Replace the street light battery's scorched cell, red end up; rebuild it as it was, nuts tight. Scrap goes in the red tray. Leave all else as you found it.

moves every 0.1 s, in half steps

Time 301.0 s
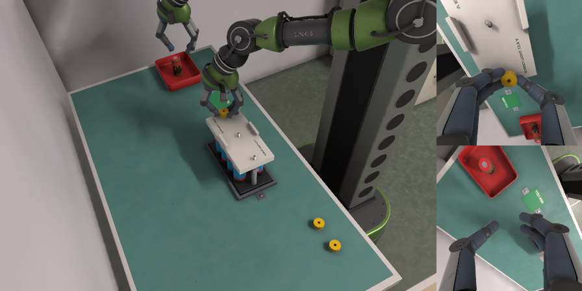C550 R462664484500600500599500488034t500474645i512525647m488525647e559586508 L492680433502600500400502505017t500519645i512485646m488486646e581590400

hold
hold
hold
hold
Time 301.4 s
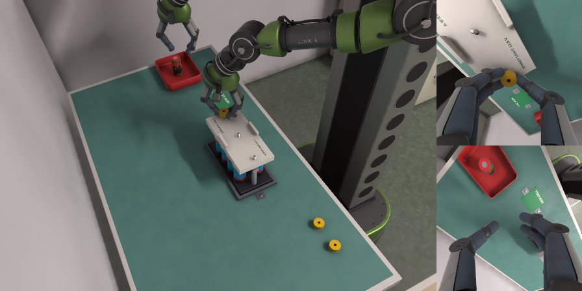C550 R462664484500600500599500488034t500474645i512525647m488525647e559586508 L492680433501600500403501523017t500519645i512484646m488485646e582590400

hold
L500498500500476502500t500493497i500506498m500504498
L500498500500452500500t500497499i500502499m500502499
L502498500500420500500t500501500i500499500m500499500
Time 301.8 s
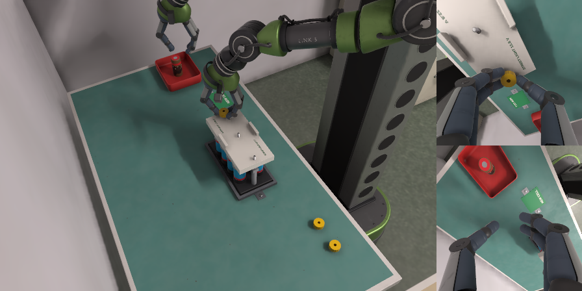C550 R462664484500600500599500488034t500474645i512525647m488525647e559586508 L492680433500600500402500519017t500519645i512484646m488485646e582590400

L500496500500398500500t500502500i500498500m500499500
L500498500498376502500t500503500i500497500m500497500
L500498498498360502500i500497500m500497500
L498496498498346504500
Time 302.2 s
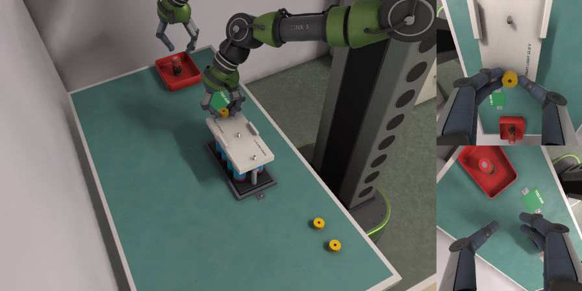C550 R462664484500600500599500488034t500474645i512525647m488525647e559586508 L492680433502600501410502457024t500522645i512481646m488482646e577590402

L500496498498340504500
L500496498498336502500m500498500
L502498500498336500500i500499500m500497500
L502498500498336498500i500498500
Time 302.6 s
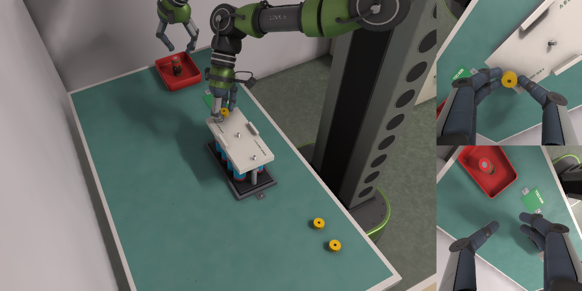C550 R462664484500600500599500488034t500474645i512525647m488525647e559586508 L492680433499600501463501407025t500523645i512480646m488481646e565588410

L504496500498336498500t500501500
L504496500498336498500i500499501m500499501
L504496500498336498500
L504498500500336498500
